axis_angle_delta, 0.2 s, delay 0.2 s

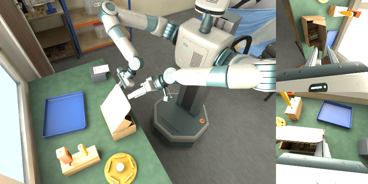R 622 -181 947, 59 -17 -79, -32 -95 -3, 2. L 597 -25 1072, 45 -57 -69, 83 -2 56, 40. Base. Camera 951 411 1815, -41 -46 -78, -74 68 -1

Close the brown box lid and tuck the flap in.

right position: 0.0 0.0 0.0; rotation: -0.33 -0.90 -0.28 0.4; gripper: 0.0
left position: 2.0 -5.1 -2.3; rotation: 0.28 -0.38 -0.88 13.1
base: 0.0 0.0 0.0
